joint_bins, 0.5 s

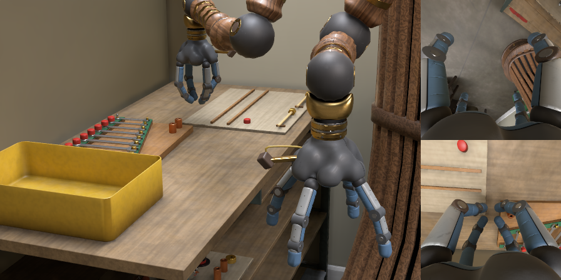R joints -16 31 108 111 -29 -99 -100, 255 -632 104, 1 0 -100, 100 1 1, 29, tips 0 -24 179, 25 0 179, 0 24 178, -24 0 179. L joints -70 37 113 114 -33 -96 64, 477 328 105, 0 0 -100, 44 -90 0, 195, tips 0 110 179, 110 0 179, 0 -110 179, -110 0 179. Torso joints 591. Base. Camera 1157 1236 653, -43 -85 -32, -89 46 -2

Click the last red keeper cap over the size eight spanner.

108 122 191 148 149 132 88 38 128 128 128 128 128 128 128 128 128 128 128 128 128 128 128 128 128 128 128 255 128 128 128 128 128 128 128 128 128 128 128 128 128 128 128 128
